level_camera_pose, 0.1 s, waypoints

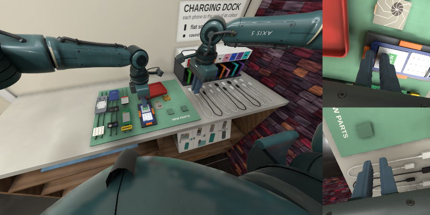R 147 287 370, 0 100 1, -27 -1 96, 12. L -79 356 355, 1 100 -1, 28 -1 -96, 12. Base. Head -15 47. Camera 394, 0 74 68, 100 0 0
R537572343500600501473499596012 L480589339501600499528499404012 B500500500 E500500

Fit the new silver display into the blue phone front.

L480588339501600500528499404012 E503499
